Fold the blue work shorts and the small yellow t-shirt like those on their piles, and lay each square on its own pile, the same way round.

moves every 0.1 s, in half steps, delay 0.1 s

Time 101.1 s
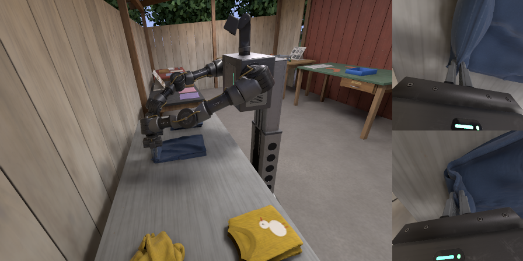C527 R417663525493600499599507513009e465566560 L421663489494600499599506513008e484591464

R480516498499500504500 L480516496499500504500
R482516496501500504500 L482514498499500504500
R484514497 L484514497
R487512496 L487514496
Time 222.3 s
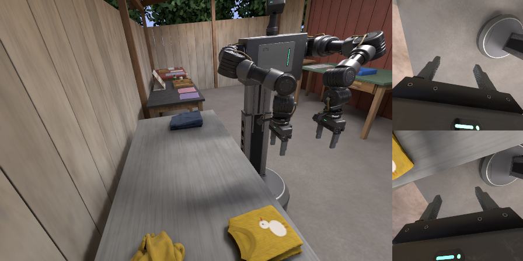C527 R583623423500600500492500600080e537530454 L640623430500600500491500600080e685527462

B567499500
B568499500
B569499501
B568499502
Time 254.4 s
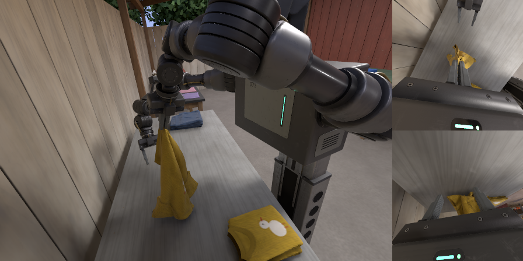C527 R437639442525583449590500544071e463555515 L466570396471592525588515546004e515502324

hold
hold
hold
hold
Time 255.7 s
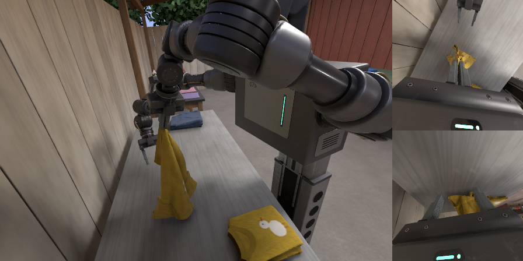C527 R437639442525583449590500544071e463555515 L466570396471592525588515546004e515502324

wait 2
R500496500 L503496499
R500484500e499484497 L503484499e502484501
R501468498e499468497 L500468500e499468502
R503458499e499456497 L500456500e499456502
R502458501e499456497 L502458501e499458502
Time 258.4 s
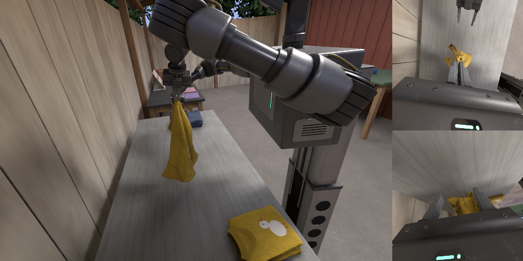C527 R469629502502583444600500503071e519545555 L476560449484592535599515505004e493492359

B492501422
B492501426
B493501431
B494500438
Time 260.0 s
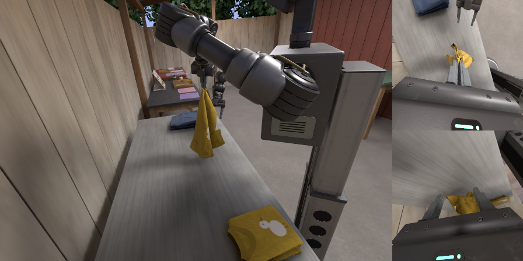C527 R522629542478583448592500462071e595545571 L507560491500592539592515464004e486492406

hold
hold
hold
R499496496495502503500 L499498497500510500500
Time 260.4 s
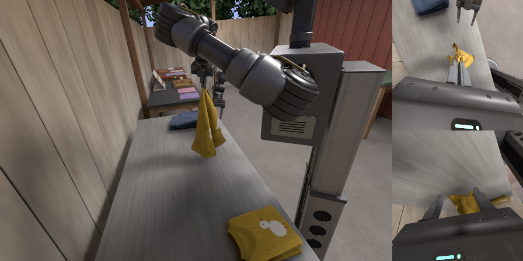C527 R522629542478583448592500462071e595545571 L507560491500592539592515464004e486492406

R497494491492504506497 L497500495500520500500
R491490482490506505500 L492500491500524500500
R487486475490506505500 L488500486500526500500
R485482468490506505500 L481498479500526500500
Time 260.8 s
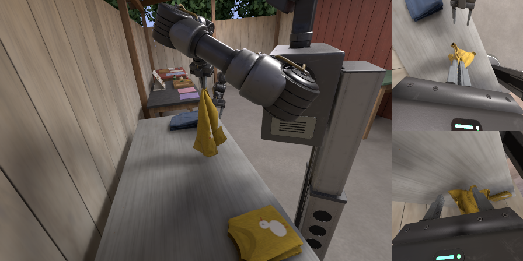C527 R521627540474579444591501459068e597546571 L506560490505592538586515452004e484493404

R485480462491506508500 L478500476500524500500
R480476456491506508500 L474500475500524500500
R481474452490506505500 L473500473500524500500
R479470447490506505500 L470498470500524500500
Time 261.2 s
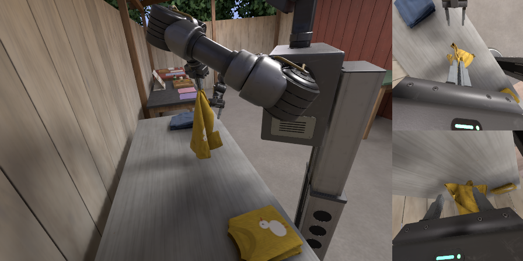C527 R517623531468574440589502455068e599547571 L501560485512592537576515437004e480494399

R476470442489506507497 L466498468500524500500
R476470438489504507500 L463500465500524500500
R474468437490504505500 L461500463500524500500
R474466437490506505500e488502498 L461500463500526500500
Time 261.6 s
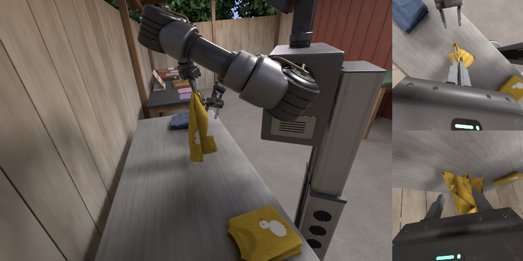C527 R512616519463568436587502451065e599549571 L494560478519592534563515424004e477494392

R472466435489506507500e486502498 L460500462500526500500
R472466435489506507500 L461498463500524500500
R474464435490506505500 L460498462500524500500
R476466438490506505500 L461500463500524500500e502488482
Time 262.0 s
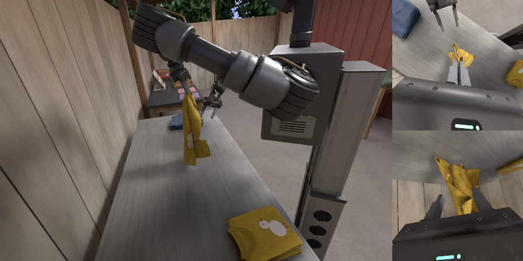C527 R506609505457561434585502447065e595549571 L485560470525592530548515414004e474494386

R474466437489504507497 L461498465500524500500
R475468440489504507500 L463498465499524502500
R476468442490506505500 L465500466499524502500
R479470447490506505500 L468500469500524500500
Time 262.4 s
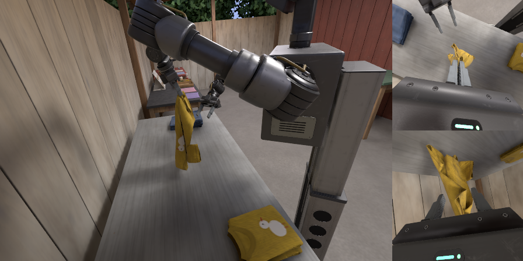C527 R501602492452554431583502444062e590552569 L477560463530592525532515406004e474492382

R480472452489506507500e475508492 L470500470498524499500
R480476456489506507500 L473500473498524499500
R483478461489506507500 L476498476500524500500
R487480469490506505500 L481500481500524500500
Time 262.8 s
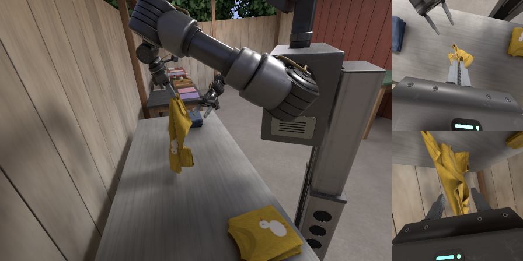C527 R496597482447547430580501440062e585554568 L471560456534592519515515402004e476490383

R489484474490506505497 L484500484499524502500
R491488482489506507500 L489500488499526502500
R495492490490504505500 L494498492500524500500
R499494496494502505500 L499500496500514500500
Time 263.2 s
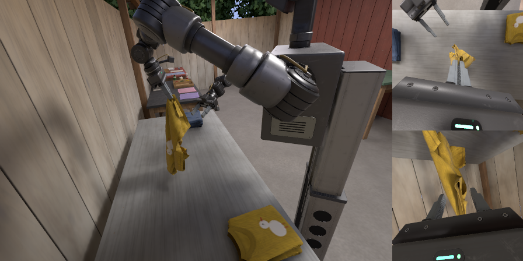C527 R494594477442539429577500437059e583558567 L467560453537592513497515401004e479487387

R501498498 L501500498
hold
hold
hold
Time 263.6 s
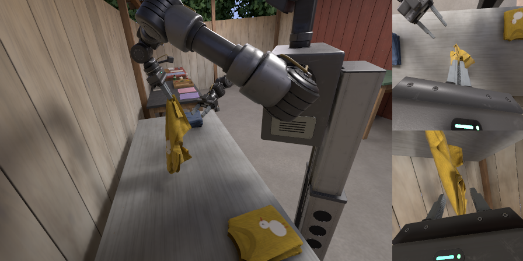C527 R494593477441537428577500436059e583559566 L467560453537592511493515401004e480486388

hold
hold
hold
hold
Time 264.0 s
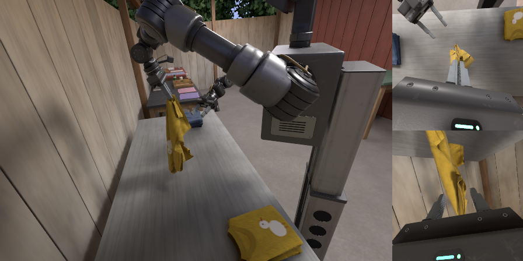C527 R494593477441537428577500436059e583559566 L467560453537592511493515401004e480486388

hold
hold
hold
hold
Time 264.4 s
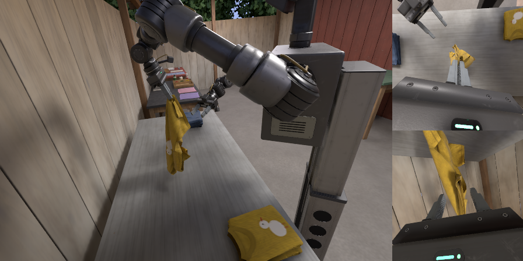C527 R494593477441537428577500436059e583559566 L467560453537592511493515401004e480486388

hold
hold
hold
hold
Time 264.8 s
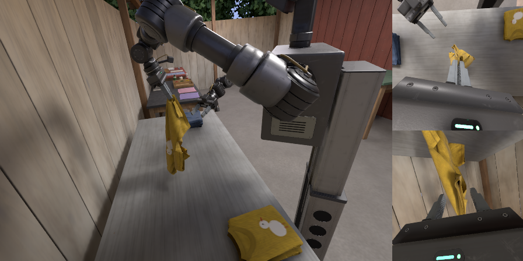C527 R494593477441537428577500436059e583559566 L467560453537592511493515401004e480486388

hold
hold
hold
hold
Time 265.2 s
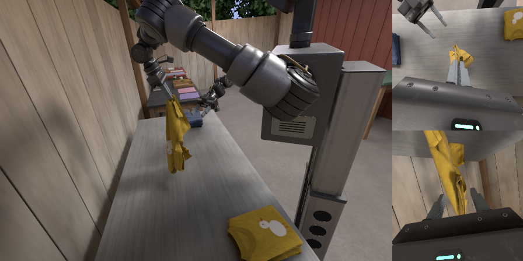C527 R494593477441537428577500436059e583559566 L467560453537592511493515401004e480486388

hold
hold
hold
hold
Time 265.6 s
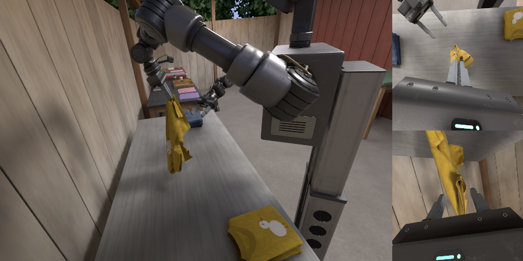C527 R494593477441537428577500436059e583559566 L467560453537592511493515401004e480486388

hold
hold
hold
hold
hold
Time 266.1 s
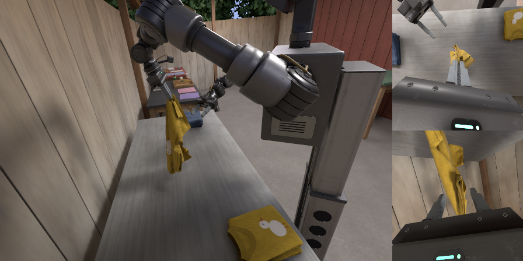C527 R494593477441537428577500436059e583559566 L467560453537592511493515401004e480486388

hold
hold
hold
hold
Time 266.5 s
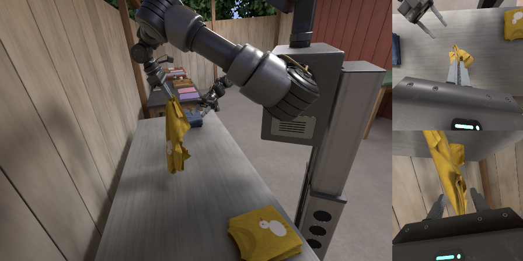C527 R494593477441537428577500436059e583559566 L467560453537592511493515401004e480486388

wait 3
R497502495500500500496
R495502490500500500491
R490504484
R486508479500500500495
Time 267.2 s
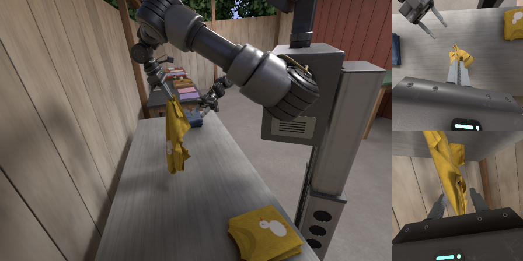C527 R493594476441537428577500436050e582559566 L467560453537592511493515401004e480486388

R483510474
R483510474500500500495
R483510474
R483510474
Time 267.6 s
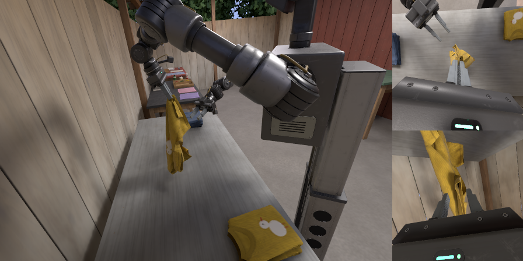C527 R490595471441537428577500436040e577562564 L467560453537592511493515401004e480486388

R483510476e473506487
R482510478e473504487
R482510478
R483512476
